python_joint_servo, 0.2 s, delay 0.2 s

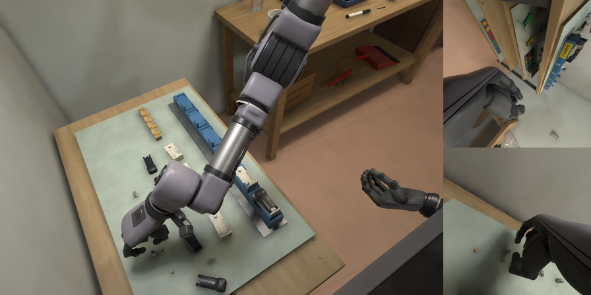R joints 11 20 51 -12 -37 58, 467 -540 48, 0 0 -100, 66 -75 0, 9, tips 15 30 109, 22 63 110, 5 43 75, -11 40 66, -27 37 60. L joints -6 -9 46 63 -86 21, 100 -62 41, -45 -80 40, -11 50 86, 10, tips 15 -34 124, 22 -59 125, 5 -59 125, -12 -60 122, -31 -61 110. Torso joints 661. Base. Camera 614 -269 707, -57 -25 -78, -34 94 -5
right.servo_j([0.186, 0.351, 0.889, -0.217, -0.650, 1.005])
right.gripper.move(0.009)
right.move_thumb(0.015, 0.030, 0.109)
right.move_index(0.022, 0.063, 0.110)
right.move_middle(0.005, 0.043, 0.075)
right.move_ring(-0.011, 0.040, 0.066)
right.move_little(-0.027, 0.037, 0.060)
left.servo_j([-0.109, -0.161, 0.798, 1.098, -1.501, 0.369])
left.gripper.move(0.010)
left.move_thumb(0.015, -0.034, 0.124)
left.move_index(0.022, -0.059, 0.125)
left.move_middle(0.005, -0.059, 0.125)
left.move_ring(-0.012, -0.060, 0.122)
left.move_little(-0.031, -0.061, 0.110)
torso.move(0.661)
base.move(0.000, 0.000, 0.000)

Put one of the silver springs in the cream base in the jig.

right.servo_j([0.194, 0.356, 0.849, -0.217, -0.617, 1.009])
right.move_thumb(0.015, 0.030, 0.108)
right.move_middle(0.005, 0.043, 0.074)
left.move_thumb(0.015, -0.035, 0.124)
